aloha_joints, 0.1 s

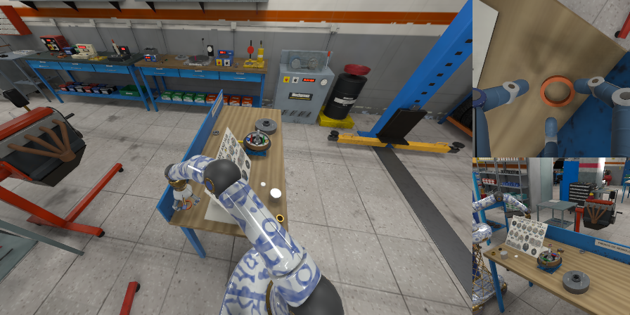R joints -48 60 14 71 -16 50 -24, 384 480 856, 0 0 -100, 2 100 0, 65, tips 0 -40 142, 35 20 143, -35 20 143. Torso joints 590. Base. Head 9 46. Camera 20 164 1616, 69 11 -72, 16 -99 0
[-0.841, 1.054, 0.241, 1.238, -0.273, 0.877, -0.416, 0.46, 0.000, -0.040, 0.142, 0.035, 0.020, 0.143, -0.035, 0.020, 0.143, 0.590, 0.000, 0.000, 0.000, 0.156, 0.799]

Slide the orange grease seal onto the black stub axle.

[-0.849, 1.081, 0.239, 1.203, -0.274, 0.884, -0.414, 0.46, 0.000, -0.040, 0.142, 0.035, 0.020, 0.143, -0.035, 0.020, 0.143, 0.590, 0.000, 0.000, 0.000, 0.155, 0.799]
